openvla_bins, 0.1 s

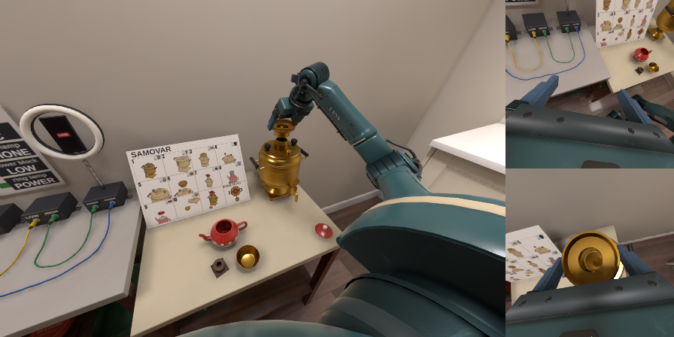R 113 -163 629, -22 35 91, 93 -20 30, 95. L -492 194 165, 11 15 98, 99 9 -13, 110. Base. Camera 570, 0 -81 -58

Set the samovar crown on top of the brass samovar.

128 129 129 128 128 128 213 128 128 128 128 128 128 255 128 128 128
